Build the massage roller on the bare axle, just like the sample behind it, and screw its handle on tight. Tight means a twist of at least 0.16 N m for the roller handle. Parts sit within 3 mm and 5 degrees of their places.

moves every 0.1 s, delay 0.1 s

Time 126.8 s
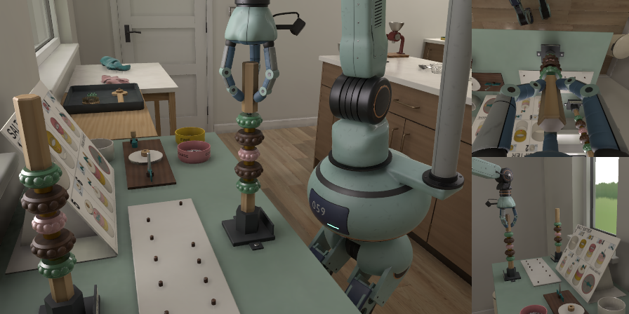C521 R508540432500600500470500404019t500484646i516509646m484510647e569465493

R501500500500555500500
R500500500500555499500
R500500500499554499500
R500500500500554500500
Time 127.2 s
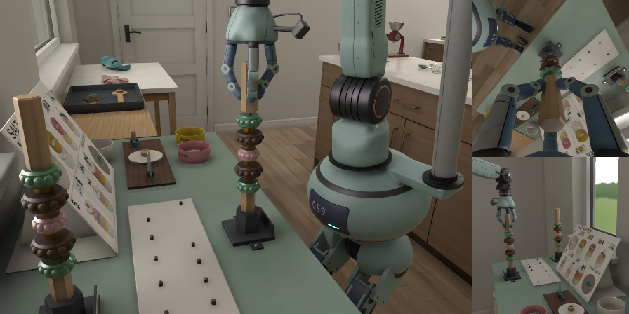C521 R508540432501600500410500456019t500484646i516509646m484510647e569465493

R500499500500555500500
R500499500500554500500
R500500500500554500500
R500499500500553500500
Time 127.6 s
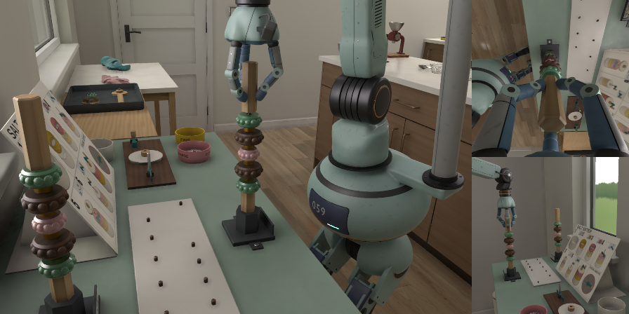C521 R508540432500600500407500536019t500484646i516509646m484510647e569465493

R500499500499554500500
R500499500499555500500
R500499501500555499500
R500499500500553499500
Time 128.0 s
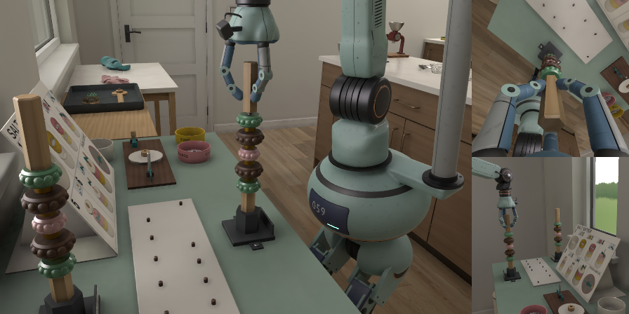C521 R508540432500600500461500592019t500484646i516509646m484510647e569465493

R500499500500554500500
R500499500500555500500
R500499500500552500500t500517491i478488486m522486486
R500499500500532500500t500506497i492496496m508495496
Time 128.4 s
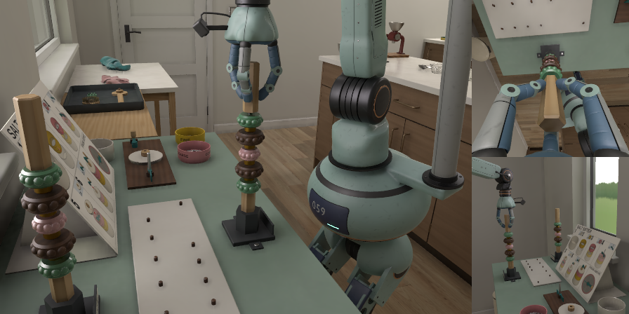C521 R508540432500600500539500592019t500484646i516509646m484510647e569465493

Rt500499500i501500500m499500500
Rt500497500i502502500m497501500
R500500500500498500500t500496500i504503500m496502500
R500500500500492500500t500491500i507504500m494504500
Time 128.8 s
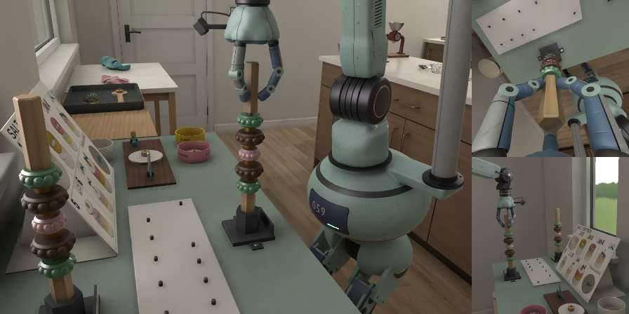C521 R508540432500600500555500584025t500481646i518510647m481511647e569465493

R500500500500483500500i505503500m495503500
R500500500500468501500t500495500
R500500500500455501500
R500500500500448500500m500500499
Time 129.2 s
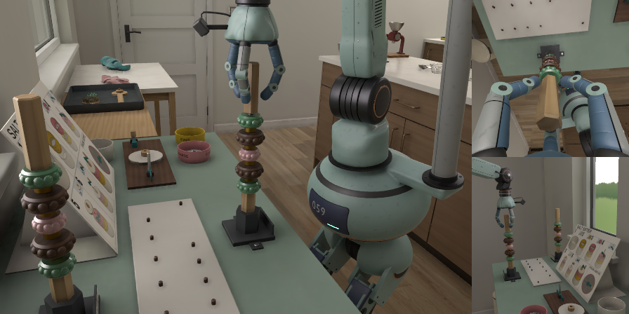C521 R508540432500600500522500598038t500473646i523514647m476514647e569465493

R500500500500447500500
R500500500500447500500
R500500501500446501500
R500500500500446501500
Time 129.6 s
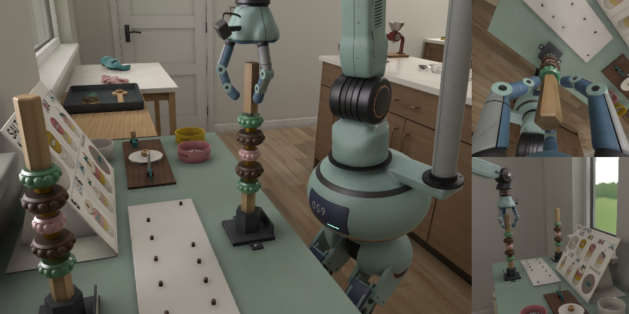C521 R508540432500600500446500584038t500473646i523514647m477514646e569465493

R500500500500447500500
R500500500500447500500
R500500500500448500500
R500500500500447500500
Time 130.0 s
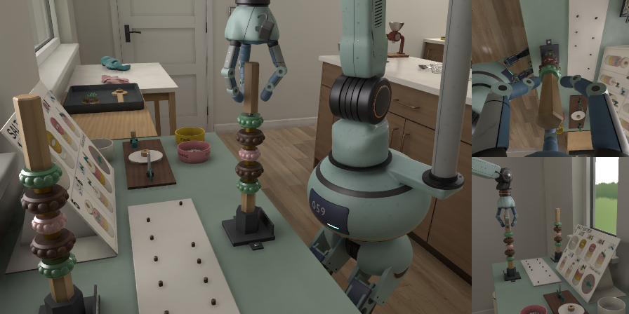C521 R508540432500600500402500520038t500473646i523514647m477514646e569465493

R500500500500448500500
R500500500500447501500
R500500500500447501500
R500500500500448500500
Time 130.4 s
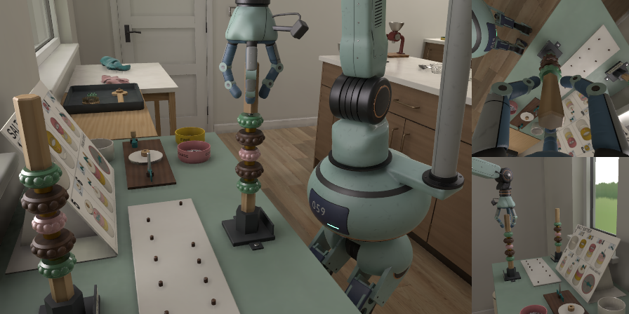C521 R508540432500600500417500445038t500473646i523514647m477514646e569465493

R500500500500447500500
R500500500500447500500
R500500500500447501500
R500500500500447501500
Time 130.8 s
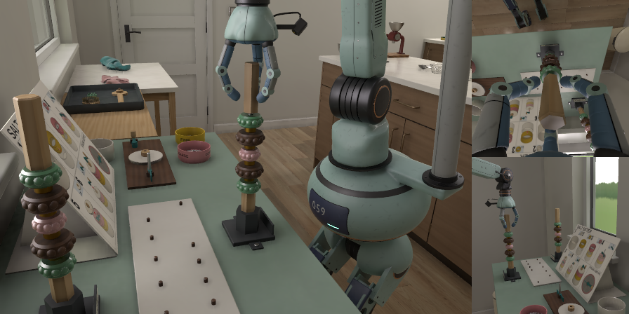C521 R508540432501600500481500402038t500473646i523514647m477514646e569465493

R500500500500447501500
R500500500501447500500
R500500500501447500500
R500500500500447500500
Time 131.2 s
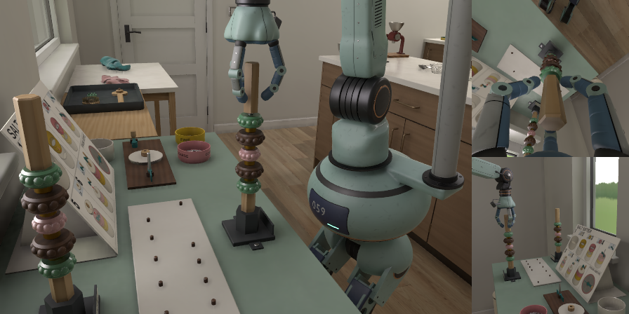C521 R508540432500600500557500418038t500473646i523514647m477514646e569465493

R500500500500448501500
R500500500500447501500
R500500500500450500500
R500500500500470500500
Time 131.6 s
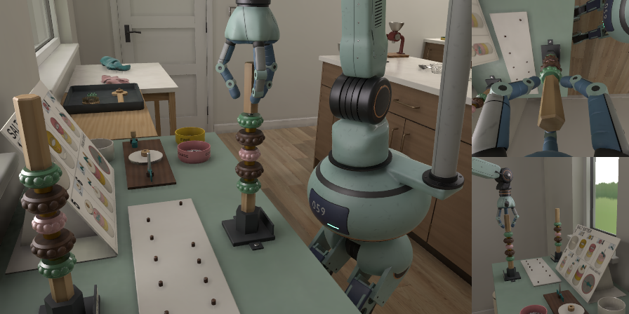C521 R508540432500600500598500482038t500473646i523514647m477514646e569465493

R500500500500489500500
R500500500
hold
Rt500504500i496497500m503498500
R500500500500501500500
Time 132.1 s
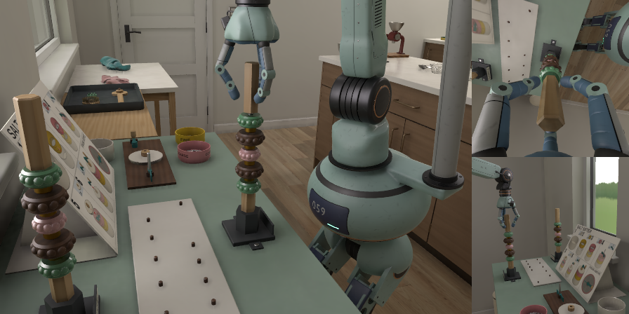C521 R508540432500600500600500501038t500473646i523514647m477514646e569465493

Rt500504500i496497500
R500500500500501500500t500504500i496498500m503498500
Rt500504500i496498500m503498500
Rt500504500i496498500m503498500
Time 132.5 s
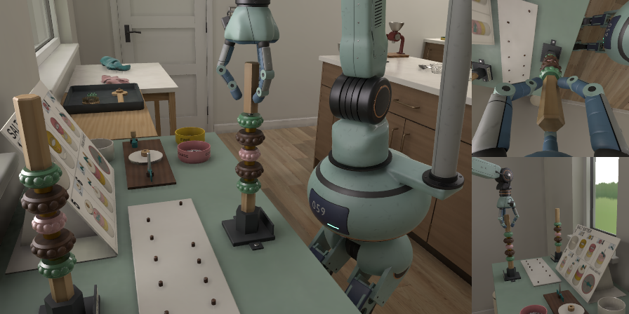C521 R508540432500600500600500499029t500478646i519511647m480512646e569465493

R500500500500505500500t500504500i496498500m503498500
R500500500500523500500t500504500i499500500m499500500
R500500500500543500500t500503498i494497497m505497498
R500500500500553500500t500512494i483491490m516490491
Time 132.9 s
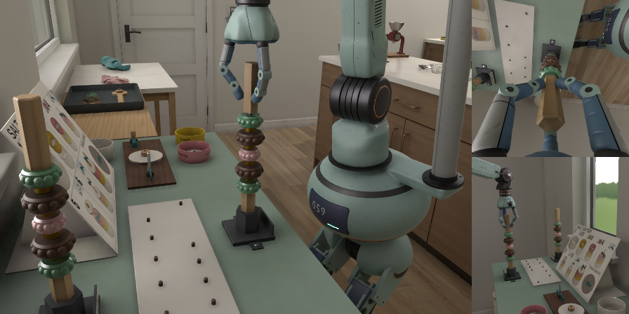C521 R508540432500600500599500485024t500482647i517509647m481511647e569465493

R500500500500553500500t500519489i473485482m526484483
R500500500500554500500t500521488i471485480m528483481
R500499500500555499500
R500499500499554499500m527485482
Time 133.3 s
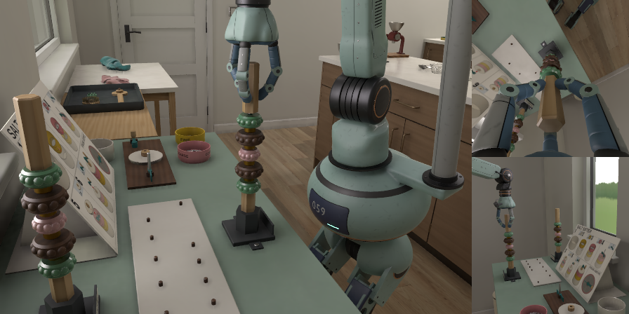C521 R508541432500600501558501418020t500483645i516508646m483510646e569465493

R499499500500554500500
R500499500500554500500
R500499500500554500500
R500499500500555500500
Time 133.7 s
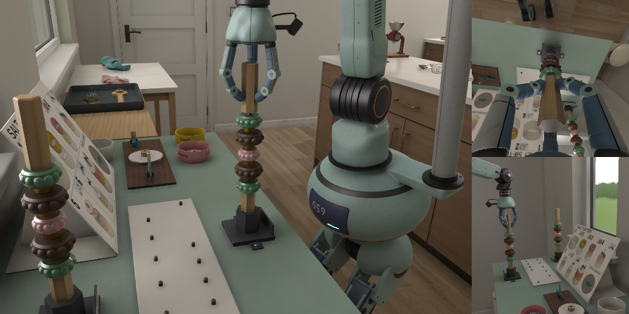C521 R508541432500600500481500402020t500484645i516508646m483510646e569465493

R500499500500554500500
R500499500500555500500
R500499500499555500500
R500499500499554500500
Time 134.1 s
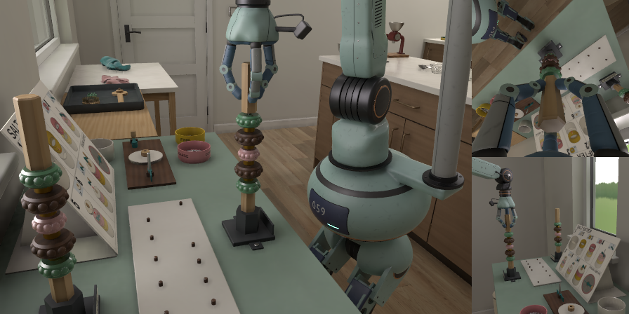C521 R508541432500600500415500447020t500484645i516508646m483510646e569465493

R500499501500554499500t500520489i471487480m527484482
R500499501500554499500
R500499500500554500500
R500499500500554500500
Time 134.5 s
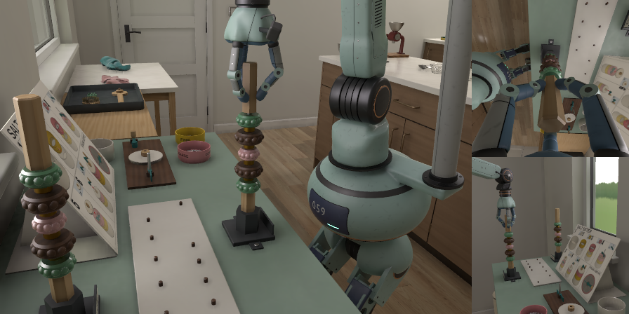C521 R508541432500600500403500526020t500484645i515508646m483510646e569465493

R500499500500554500500
R500499500500554500500
R500499500500553500500
R500498500500555500500
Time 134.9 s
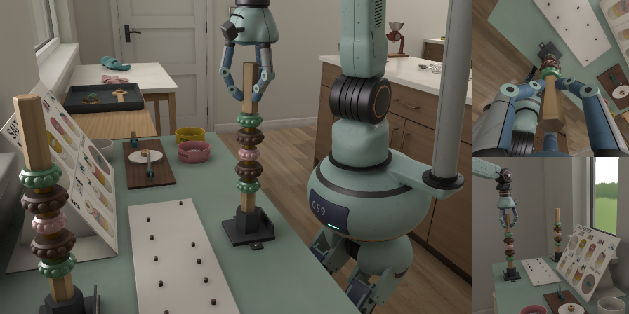C521 R508541432500600500452500588020t500484645i515508646m483510646e569465493

R500498500500555500500
R500499500500555500500
R500498501500551500500t500515492i477490486m522488487
R500498501500532500500t500505498i492496497m508496497
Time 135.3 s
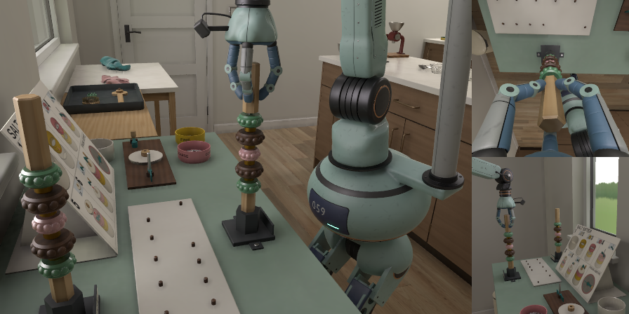C521 R508541432500600500531500595020t500484645i515508646m483510646e569465493

Rt500499500i501500500m499500500
Rt500497500i503502500m497501500
R500499500500498500500t500496499i504503499m496502499
R500500500500492500500t500493500i507505500m494504500
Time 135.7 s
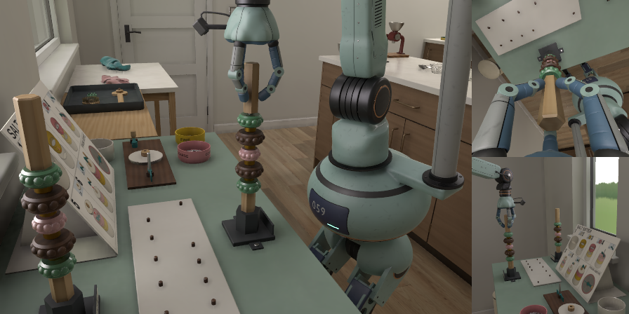C521 R508540432500600500556500583024t500481646i517509647m481511646e569465493

R500500500500483500500t500493500i505504500m496503500
R500500500500468500500t500495501m499501501
R500500500500455500500
R500501500500448500500
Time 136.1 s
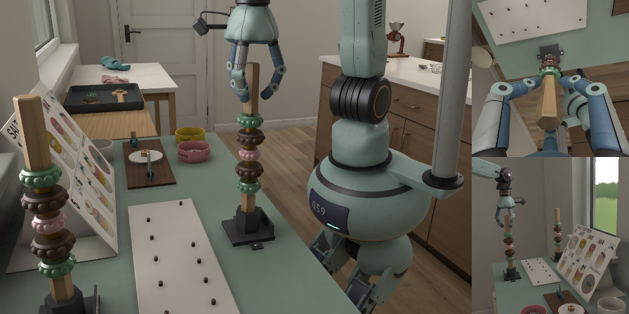C521 R508540432500600500532500595037t500474646i523513646m476514646e569465493

R500500500500448500500
R500500500500448500500
R500500500500447500500
R500500500500446500500
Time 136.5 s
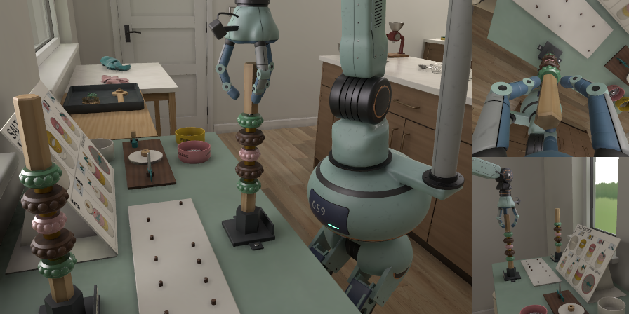C521 R508540432500600500456500590038t500473646i523514646m477513647e569465493

R500500500499448500500
R500500500499448500500
R500500500500447501500
R500500500500447501500
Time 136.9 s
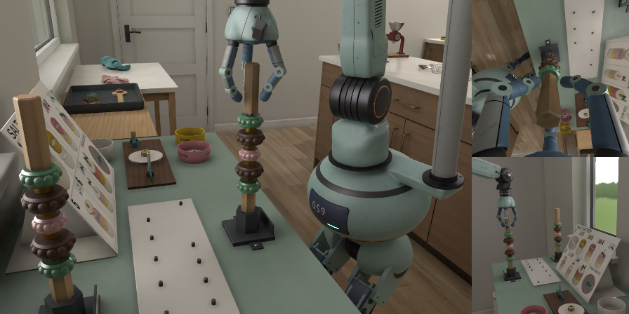C521 R508540432500600500405501532038t500473646i523514646m477513647e569465493

R501500500500447500500
R500500500500447500500
R500500500500447500500
R500500500500447501500
